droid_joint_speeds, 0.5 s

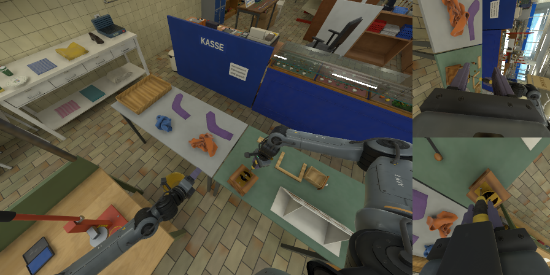R joints 51 71 -83 100 -62 -16 -143, 367 -424 276, 0 1 -100, -97 23 0, 30. L joints 42 37 -88 112 1 -27 -51, 429 -68 383, 49 -74 -47, 7 -50 86, 51. Torso joints 758. Base. Camera 222 -29 1056, 48 -22 -85, -42 -91 0

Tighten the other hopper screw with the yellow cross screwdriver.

[-0.18, -0.01, 0.23, 0.00, -0.07, -0.06, 2.18, 1.00, 0.00, 0.00, 0.00, 0.00, 0.00, 0.00, 0.00, 0.45, 0.000, 0.000, 0.000, 0.000]
